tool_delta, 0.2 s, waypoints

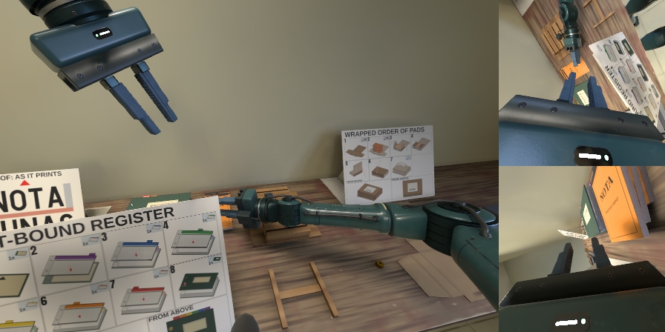R -89 380 364, -93 23 30, 20 97 -10, 36. L -140 79 258, 32 93 17, -55 33 -77, 24. Base. Camera 495, 0 54 84, 100 0 0

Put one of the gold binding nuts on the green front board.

R505507461494516508500 L500500500500500500500 B500500500
